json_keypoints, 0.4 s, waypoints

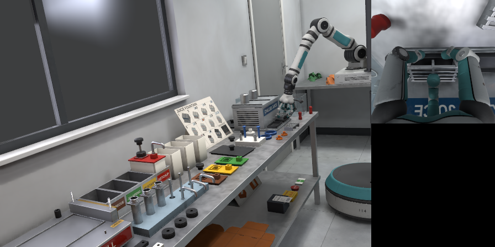R 463 401 62, 24 0 -97, 78 59 20, 70, tips 0 -41 147, 39 -13 147, 41 52 148, 13 -17 93, -62 -23 148. Base. Camera -363 2733 616, 57 -79 -21, -82 -56 -14
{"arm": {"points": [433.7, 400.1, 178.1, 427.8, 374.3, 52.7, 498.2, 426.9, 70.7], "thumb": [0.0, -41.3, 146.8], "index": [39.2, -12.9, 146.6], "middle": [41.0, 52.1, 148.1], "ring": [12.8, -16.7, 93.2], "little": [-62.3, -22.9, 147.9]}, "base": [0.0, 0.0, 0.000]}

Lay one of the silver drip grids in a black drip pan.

{"arm": {"points": [433.9, 399.6, 172.7, 430.5, 377.5, 49.0, 489.8, 421.6, 62.3], "thumb": [0.0, -41.1, 146.8], "index": [39.5, -13.1, 146.6], "middle": [27.0, 39.9, 147.9], "ring": [12.7, -16.6, 93.2], "little": [-46.5, -13.4, 147.8]}, "base": [0.1, -0.8, 0.000]}
